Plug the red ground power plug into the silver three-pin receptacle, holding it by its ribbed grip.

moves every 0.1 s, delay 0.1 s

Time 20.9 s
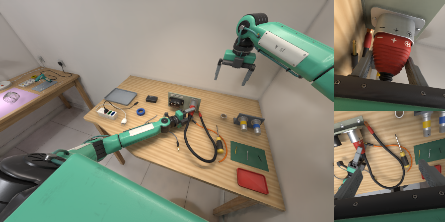C546 R575585373500600499592500460110e613548291 L546650386586505551501400507063e418639314

L502498502500500500500
L501498499
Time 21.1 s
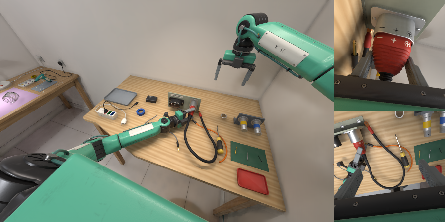C546 R575585372500600499592500460110e613548290 L546650385586505552501400507063e418639313

L500498496
R500498498 L499498494
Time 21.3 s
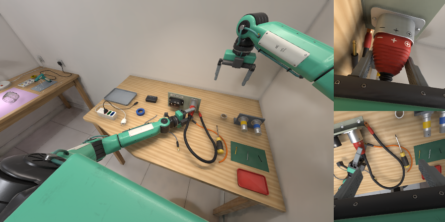C546 R574585372500600499592500460110e613548289 L546650385586505551501400507063e417639313

L498498492
R499498496 L498498492500500499500
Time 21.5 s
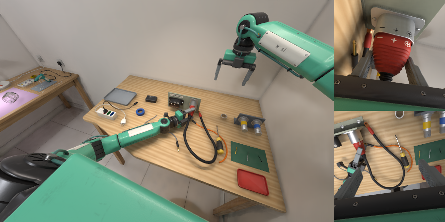C546 R574585371500600499592500460110e613548288 L545650384585505552501400507063e416639312

hold
hold
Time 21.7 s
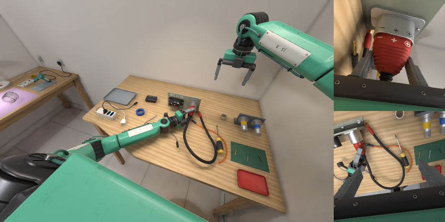C546 R574585371500600499592500460110e613548288 L545650383585504552501400507063e416639311

hold
L499498494500501500522
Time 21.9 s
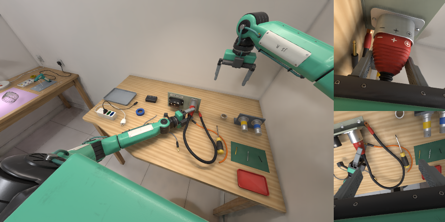C546 R574585371500600499592500460110e613548288 L545650384585504552501400507063e416639311

L500498495
L497498496
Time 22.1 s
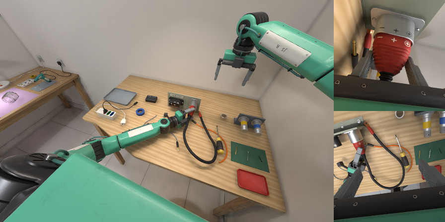C546 R574585371500600499592500460110e614548288 L545650384585504552501400507063e416639311

L493498495
L486498494
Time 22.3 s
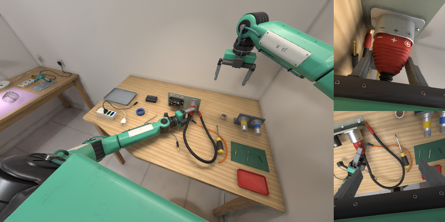C546 R574585371500600499592500460110e614548288 L545650384585505552501400507063e416639311

L478498493
L472498495
